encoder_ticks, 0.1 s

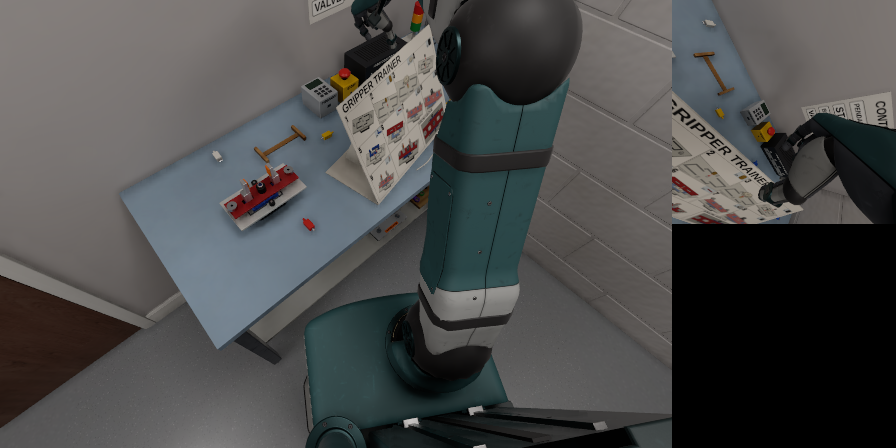R joints 3 22 81 41 -46, 683 -41 341, 10 -44 -89, 83 54 -17, 40, tips 15 9 125, 15 85 126, 7 44 74. Torso joints 597. Base. Camera 5 163 751, 48 -8 -87, -15 -99 0
2077,2303,2973,2515,1525,40,15,9,125,15,85,126,7,44,74,597,0,0,2048

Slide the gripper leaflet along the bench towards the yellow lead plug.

2076,2256,3004,2532,1526,42,16,8,125,15,86,125,7,44,74,597,0,0,2048
